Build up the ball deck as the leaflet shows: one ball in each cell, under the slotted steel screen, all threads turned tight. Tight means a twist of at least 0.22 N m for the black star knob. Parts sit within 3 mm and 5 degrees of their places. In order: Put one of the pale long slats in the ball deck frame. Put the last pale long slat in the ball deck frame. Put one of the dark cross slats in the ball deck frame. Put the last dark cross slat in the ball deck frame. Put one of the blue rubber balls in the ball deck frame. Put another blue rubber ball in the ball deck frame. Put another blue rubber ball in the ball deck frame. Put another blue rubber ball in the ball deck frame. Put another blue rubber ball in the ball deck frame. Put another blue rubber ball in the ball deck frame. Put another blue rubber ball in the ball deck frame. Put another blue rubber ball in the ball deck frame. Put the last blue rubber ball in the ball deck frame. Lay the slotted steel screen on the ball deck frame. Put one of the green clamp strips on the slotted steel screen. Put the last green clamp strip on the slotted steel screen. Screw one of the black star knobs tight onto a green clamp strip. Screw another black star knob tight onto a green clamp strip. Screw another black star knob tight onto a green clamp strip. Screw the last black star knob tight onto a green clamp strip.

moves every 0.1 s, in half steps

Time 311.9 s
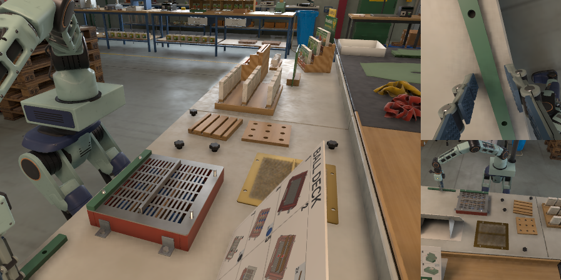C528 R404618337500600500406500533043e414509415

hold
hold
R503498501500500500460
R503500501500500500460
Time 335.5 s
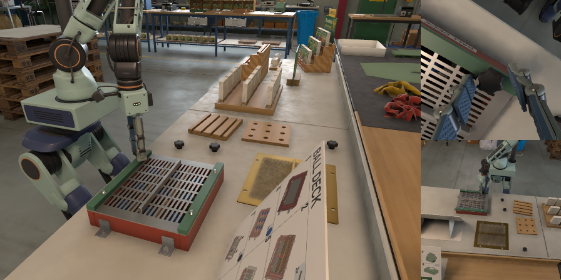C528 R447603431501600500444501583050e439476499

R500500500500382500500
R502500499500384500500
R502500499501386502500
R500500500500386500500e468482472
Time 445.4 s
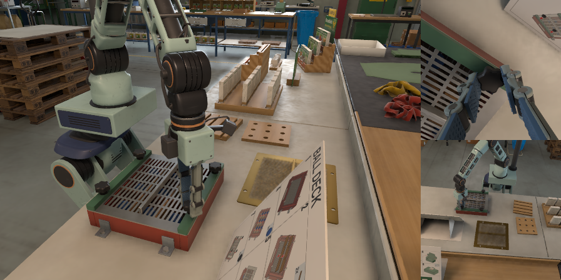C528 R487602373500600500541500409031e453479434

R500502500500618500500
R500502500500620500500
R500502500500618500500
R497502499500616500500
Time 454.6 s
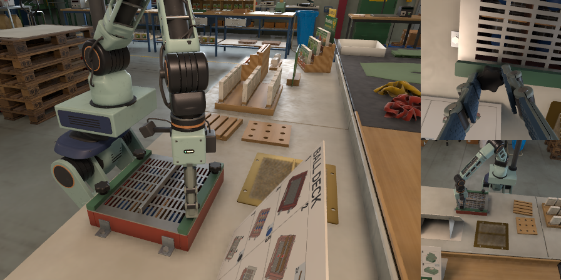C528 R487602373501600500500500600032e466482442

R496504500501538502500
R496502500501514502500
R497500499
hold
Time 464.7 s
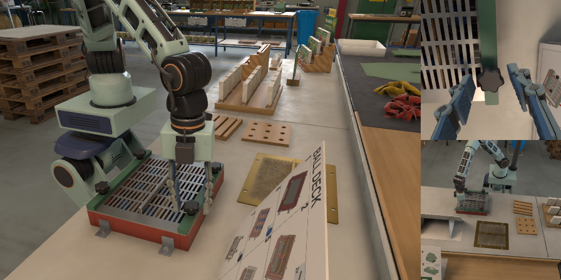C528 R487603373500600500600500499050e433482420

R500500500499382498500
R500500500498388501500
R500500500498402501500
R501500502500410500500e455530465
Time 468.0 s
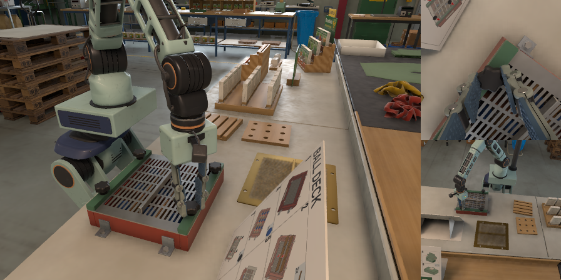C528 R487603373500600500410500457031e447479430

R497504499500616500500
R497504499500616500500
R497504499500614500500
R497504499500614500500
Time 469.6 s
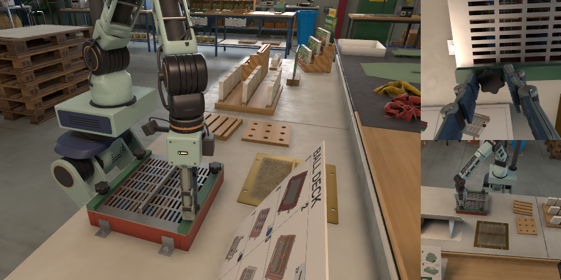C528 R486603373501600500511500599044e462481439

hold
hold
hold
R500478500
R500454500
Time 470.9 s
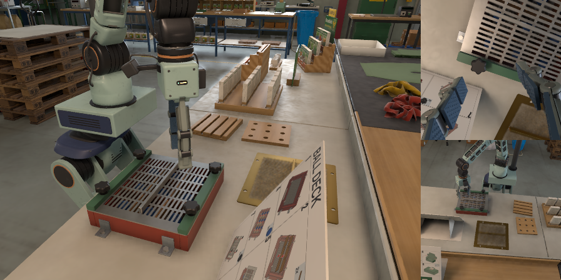C528 R481573381501600499466501594076e447466453

R473498539501434502500
R475500535500438500509
R480500531502452499500
R487500522503466501500
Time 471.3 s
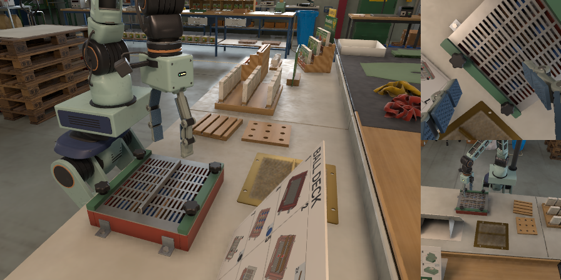C528 R476573389501600499428501569090e439463458

R494500510501482502500
hold
R500500500
hold
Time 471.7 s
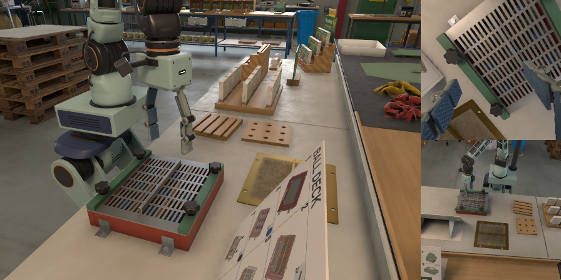C528 R475573390500600499423501563090e438462459

hold
hold
hold
hold
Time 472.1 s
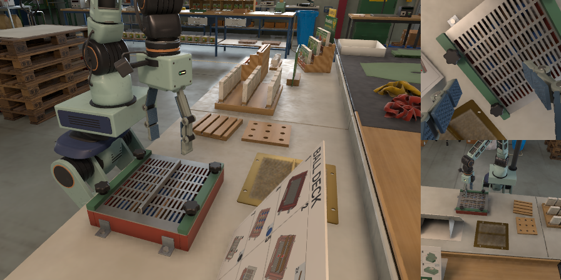C528 R475573390500600500423501564090e438462459

hold
hold
hold
hold
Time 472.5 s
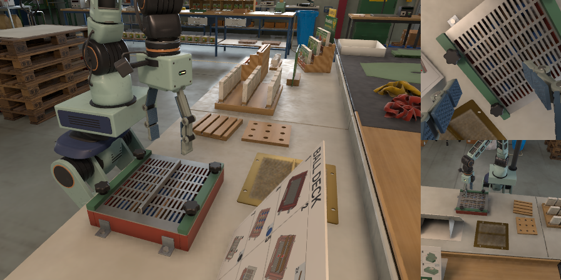C528 R475573390500600500423501564090e438462459

done
